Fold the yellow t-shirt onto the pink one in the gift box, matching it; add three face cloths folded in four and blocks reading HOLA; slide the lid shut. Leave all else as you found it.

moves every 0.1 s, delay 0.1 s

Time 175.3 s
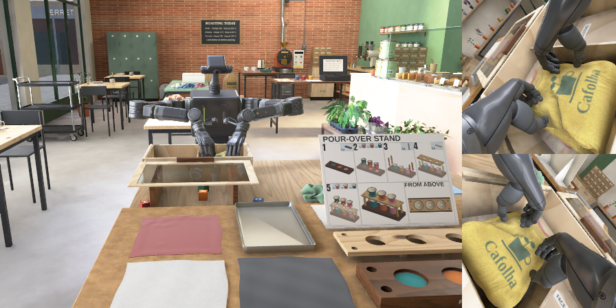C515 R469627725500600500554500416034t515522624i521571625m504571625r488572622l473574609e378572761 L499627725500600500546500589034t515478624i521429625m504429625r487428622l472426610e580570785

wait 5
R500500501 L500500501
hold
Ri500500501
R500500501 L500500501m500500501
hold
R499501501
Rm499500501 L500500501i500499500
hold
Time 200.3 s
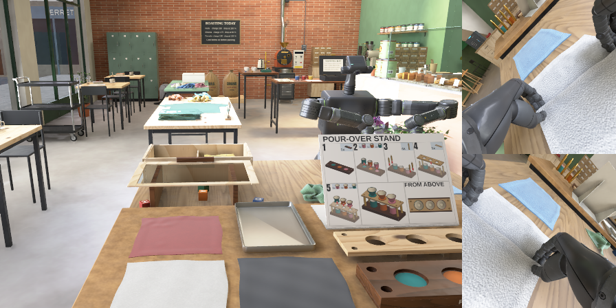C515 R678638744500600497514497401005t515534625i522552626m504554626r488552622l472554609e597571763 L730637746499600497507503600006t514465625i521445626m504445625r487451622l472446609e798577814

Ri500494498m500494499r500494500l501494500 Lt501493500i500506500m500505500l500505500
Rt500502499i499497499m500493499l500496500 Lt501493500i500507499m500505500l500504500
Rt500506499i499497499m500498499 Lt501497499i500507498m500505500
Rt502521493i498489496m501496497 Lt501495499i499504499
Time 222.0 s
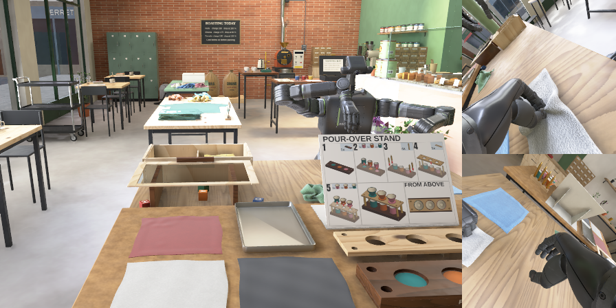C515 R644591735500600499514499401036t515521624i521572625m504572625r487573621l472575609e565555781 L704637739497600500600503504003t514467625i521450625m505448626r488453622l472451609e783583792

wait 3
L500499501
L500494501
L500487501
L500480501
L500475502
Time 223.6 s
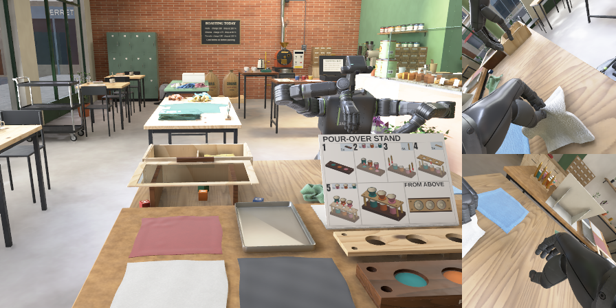C515 R644591735500600499514499401036t515521624i521572625m504572625r487573621l472575609e565555781 L704613739497600500600503504003t514467625i521450625m505448626r488452622l472451609e782574792

L500474501e496486498
L499477501
L499479501
L500484501
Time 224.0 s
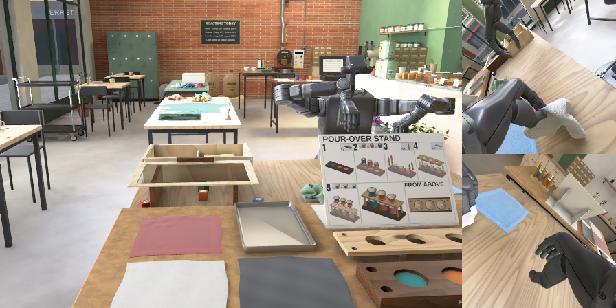C515 R644591735500600499514499401036t515521624i521572625m504572625r487573621l472575609e565555781 L704605739497600500600503504003t514467625i521450625m505448626r488452622l472451609e781569792

L500488501
L500493501
hold
hold
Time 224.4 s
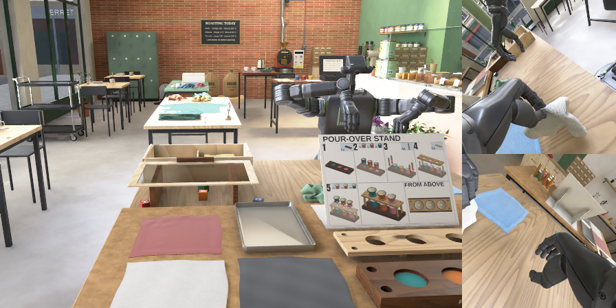C515 R644591735500600499514499401036t515521624i521572625m504572625r487573621l472575609e565555781 L704601739497600500600503504003t514467625i521450625m505448626r488452622l472451609e781568792

hold
hold
hold
L500500501
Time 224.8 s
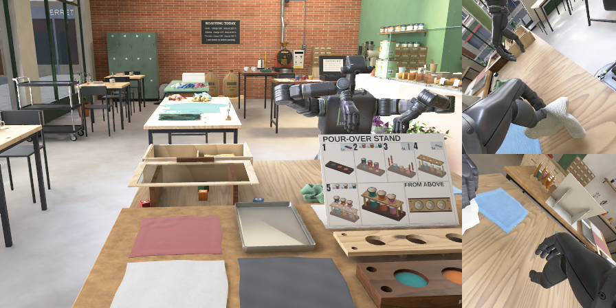C515 R644591735500600499514499401036t515521624i521572625m504572625r487573621l472575609e565555781 L704601739497600500600503504003t514467625i521450625m505448626r488452622l472451609e781568792

hold
hold
hold
hold
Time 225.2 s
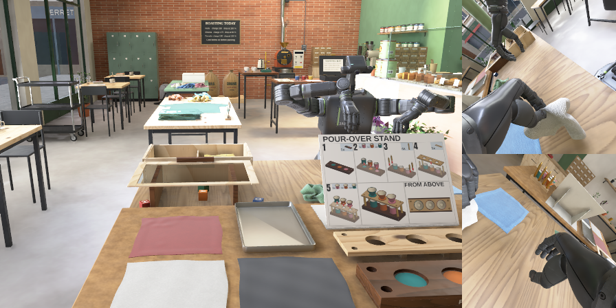C515 R644591735500600499514499401036t515521624i521572625m504572625r487573621l472575609e565555781 L704601739497600500600503504003t514467625i521450625m505448626r488452622l472451609e781568792

hold
hold
hold
hold
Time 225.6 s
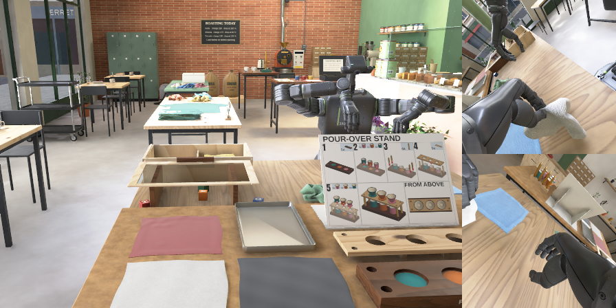C515 R644591735500600499514499401036t515521624i521572625m504572625r487573621l472575609e565555781 L704601739497600500600503504003t514467625i521450625m505448626r488452622l472451609e781568792

hold
hold
hold
hold
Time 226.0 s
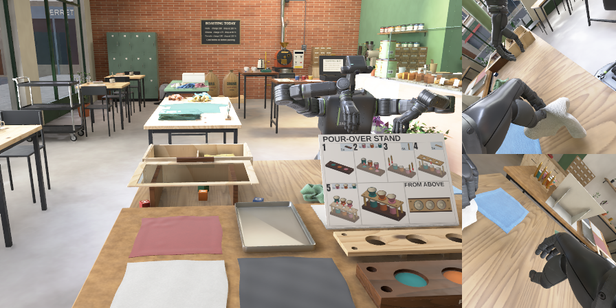C515 R644591735500600499514499401036t515521624i521572625m504572625r487573621l472575609e565555781 L704601739497600500600503504003t514467625i521450625m505448626r488452622l472451609e781568792

hold
hold
hold
hold
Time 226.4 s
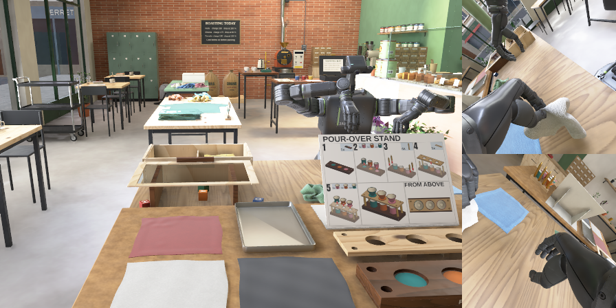C515 R644591735500600499514499401036t515521624i521572625m504572625r487573621l472575609e565555781 L704601739497600500600503504003t514467625i521450625m505448626r488452622l472451609e781568792

hold
hold
R494498501500499500500 L499495501
R487496501 L497491500500499499500
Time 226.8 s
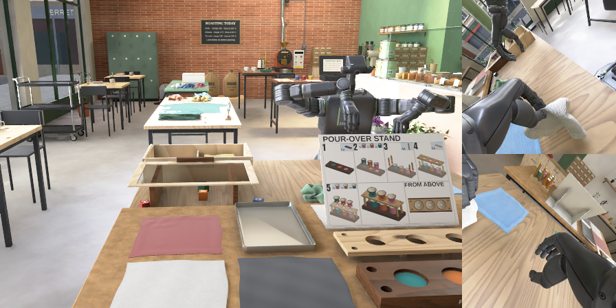C515 R644591735500600499515499401036t515521624i521572625m504572625r487573621l472575609e564555781 L704601739497600500600503504003t514467625i521450625m505448626r488452622l472451609e781568792

R478494501500498500500 L494486500500498499500
R473492501500497500500 L492484500500497500500
R468491501500497500500 L491482499500497500500
R467490501500497500500 L492480498500497500500
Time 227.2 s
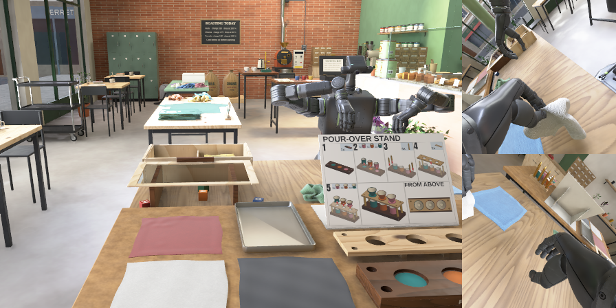C515 R636589735500600500517500402036t515521624i521572625m504572625r487573621l472575609e557557787 L702596738498600500600502507003t514466625i521450625m505448626r488452622l472451609e779565791

R466490501500497500500 L492479498500497500500
R465490500500497500500 L492479499499496500500e493488497
R466491500500497500500 L491479499499496500500e492486497
R466490500500497500500e483506521 L491479499500496500500e492487498
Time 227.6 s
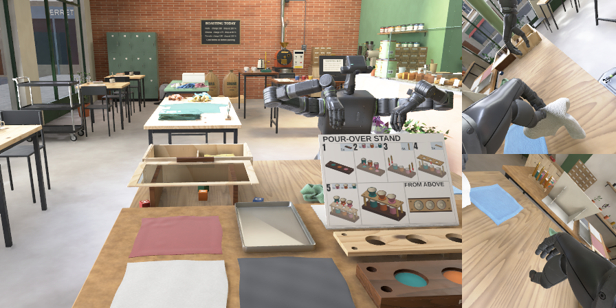C515 R622586735500600500521500402036t515521624i521572625m504572625r487573621l472575609e548561795 L699589737498600500599502511002t514466625i522450626m505447626r488452622l472451609e776561789

R466490501500497500500e484505521 L491479498500497500500e491488496
R466490501500497500500e486505520 L492480499500497500500e491489497
R466491501501497500500 L492480499500497500500
R466490500500497500500 L493479498500496500500
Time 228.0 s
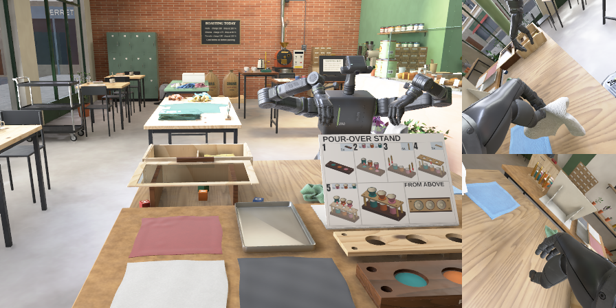C515 R609582735500600500525500403036t515521624i521572625m504572625r487573621l472575609e542563803 L695581736498600500599502516002t513465625i522450626m505447626r488452622l472451609e773556788

R470491500500497501500 L493481498
R474493501500497501500 L494484499499497500500
R480494501 L496487500
R486495501500499500500 L497491500500498501500
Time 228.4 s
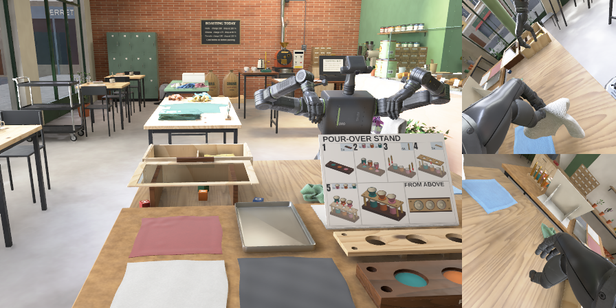C515 R597580734500600500529500404036t515521624i521572625m504572625r487573621l472575609e539565808 L692574735498600499598502520002t513465625i522450626m505447626r488452622l472451609e770553787

R494496501 L499494501
hold
hold
hold
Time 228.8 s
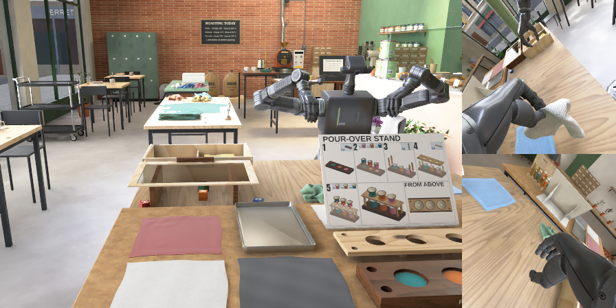C515 R594579734500600500530500405036t515521624i521572625m504572625r487573621l472575609e539566808 L692572735498600500598502521002t513465625i522450626m505447626r488452622l472451609e769552787

hold
hold
hold
L502499501
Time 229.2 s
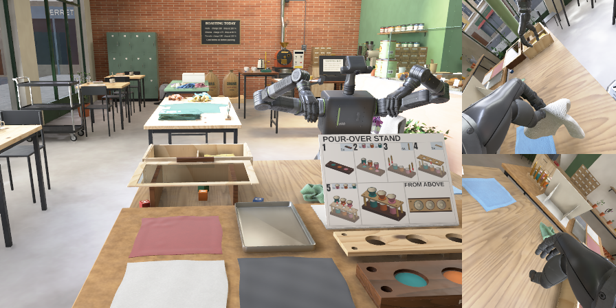C515 R594579734500600500530500405036t515521624i521572625m504572625r487573621l472575609e539566808 L692572735498600500598502521002t513465625i522450626m505447626r488452622l472451609e769552787

R502498501
hold
hold
hold
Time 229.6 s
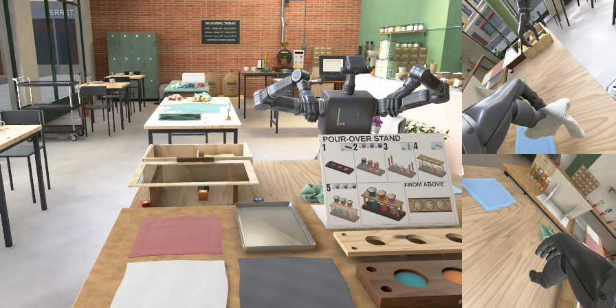C515 R594579734500600500530500405036t515521624i521572625m504572625r487573621l472575609e539565808 L692572735498600500598502521002t513465625i522450626m505447626r488452622l472451609e769552787

hold
hold
hold
hold
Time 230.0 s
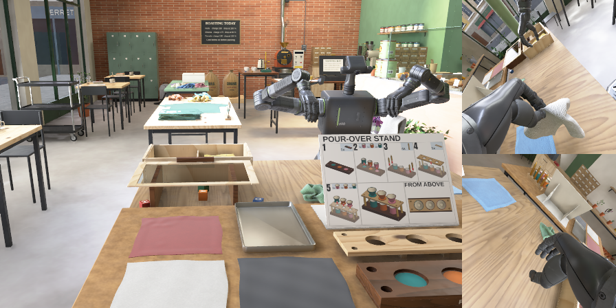C515 R594579734500600500530500405036t515521624i521572625m504572625r487573621l472575609e539565808 L692572735498600500598502521002t513465625i522450626m505447626r488452622l472451609e769552787

hold
B500497500
B500493499
B501488499
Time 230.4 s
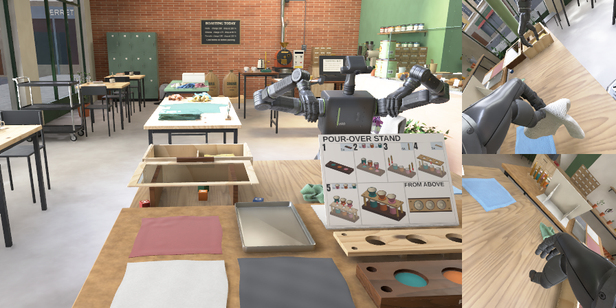C515 R594578734500600500530500405036t515521624i521572625m504572625r487573621l472575609e538565808 L692572735497600500598503521002t513465625i522450626m505447626r488452622l472451609e768552787

B501483498
B501477498
B501472497
B502467497
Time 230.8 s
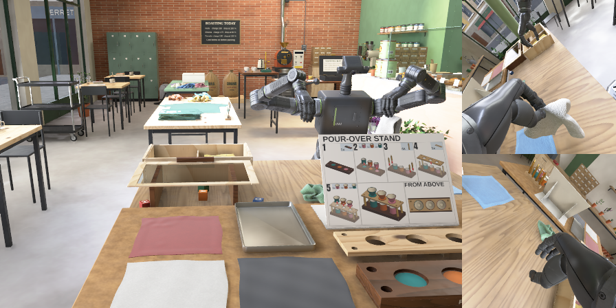C515 R586579734500600500529500404036t515521624i521572625m504572625r487573621l472575609e529565808 L683572734497600500598503520002t513465625i522450626m505447626r488452622l472451609e759553785

B502463497
B502459496
B502455496
B502451495
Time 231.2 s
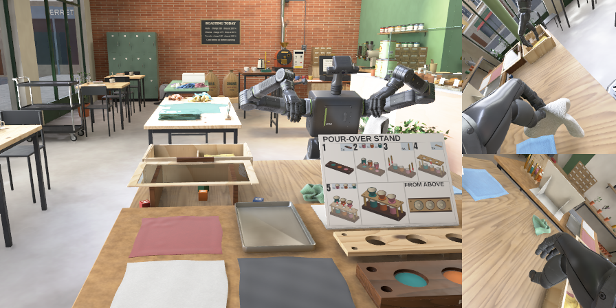C515 R566579733500600500528500404036t515521624i521572625m504572625r487573621l472575609e512565808 L664572732497600500598503519002t513465625i522450626m505447626r488452622l472451609e742553783

B503446495
B503443494
B503439494
B503437494
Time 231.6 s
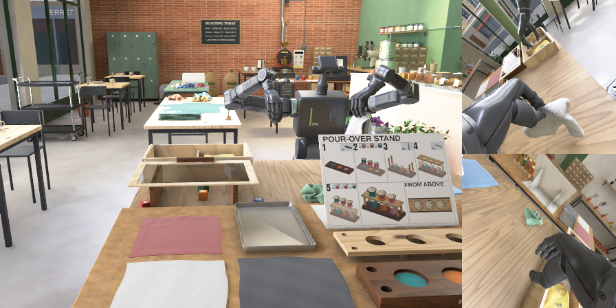C515 R541579732500600500527500404036t515521624i521572625m504572625r487573621l472575609e488565808 L639572730497600500598503518002t513465625i522450626m505447626r488452622l472451609e718552779

B503434494
B503433494
B503431494
B504430493
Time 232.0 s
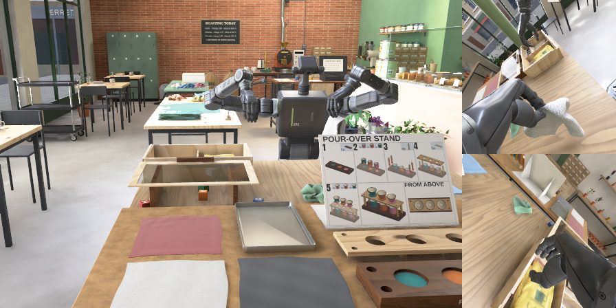C515 R515579732500600500525500403036t515521624i521572625m504572625r487573621l472575609e460565809 L612572728498600500599502516002t513465625i522450626m505447626r488452622l472451609e689552776

B504427493
B503427493
B503427493
B503428493
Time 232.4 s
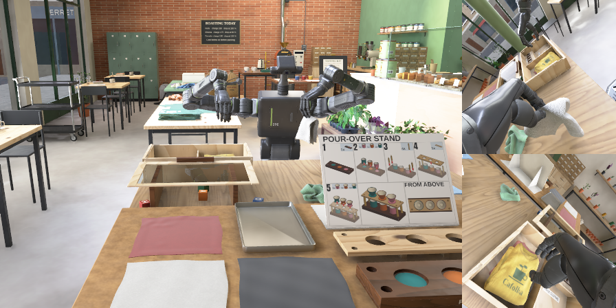C515 R478579732500600500523500403036t515521624i521572625m504572625r487573621l472575609e428565810 L575572726498600500599502514002t513465625i522450626m505447626r488452622l472451609e657552773

B504427493
B503428493
B503429493
B503431494
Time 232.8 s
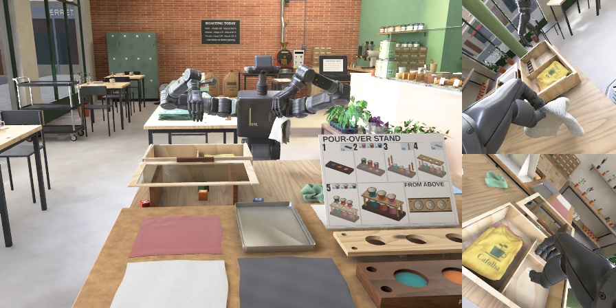C515 R450579733500600500521500402036t515521624i521572625m504572625r487573621l472575609e398565812 L547572725498600500599502512002t513465625i522450626m505447626r488452622l472451609e625552770

B504432494
B503435494
B503437494
B503440494
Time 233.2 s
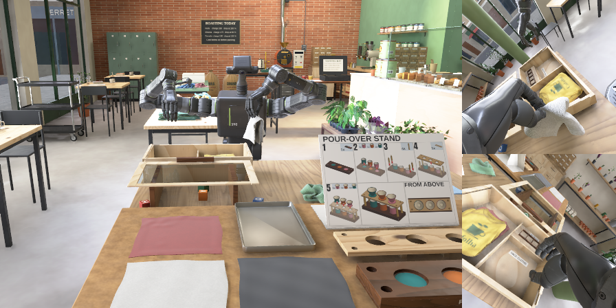C515 R417579735500600500519500402036t515521624i521572625m504572625r487573621l472575609e370565814 L514572725498600500599502510002t513465625i522450626m505447626r488452622l472451609e597553768

B503443494
B502446495
B502451496
B502455496
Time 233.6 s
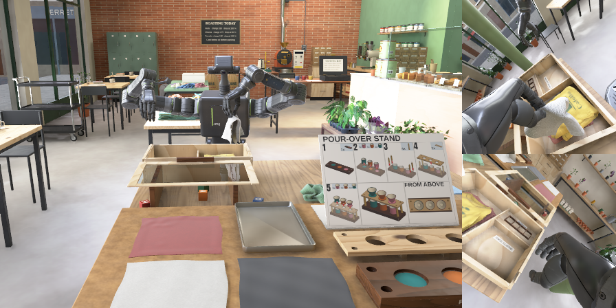C515 R395579736500600500518500402036t515521624i521572625m504572625r487573621l472575609e347565817 L492572725498600500600502509002t514465625i522450626m505447626r488452622l472451609e573553767

L503499501 B503458496
B502462496
B502467497
B501472497
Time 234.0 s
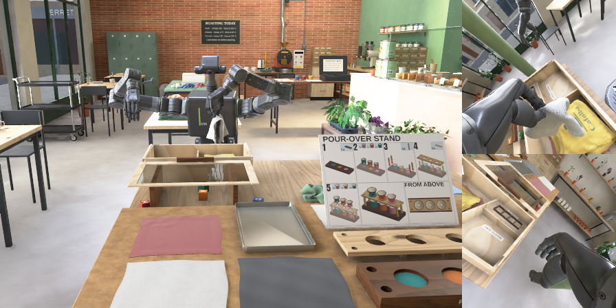C515 R375579738500600500517500401036t515521624i521572625m504572625r487573621l472575609e330565818 L472573725498600500600502508002t514465625i522450626m505447626r488452622l472451609e556553767

B501477498
B501482498
B501487499
B500492499
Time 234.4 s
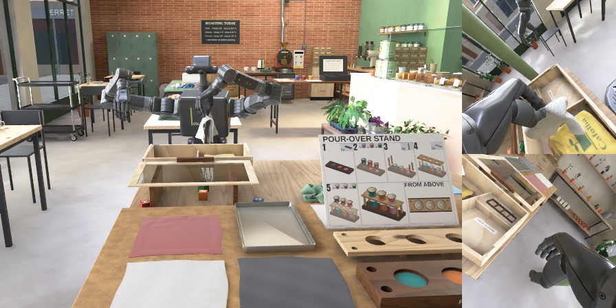C515 R367579739500600500516500401036t515521624i521572625m504572625r487573621l472575609e322565819 L464572726498600500600502507002t514465625i522450626m505447626r488452622l472451609e548553766

hold
hold
hold
hold
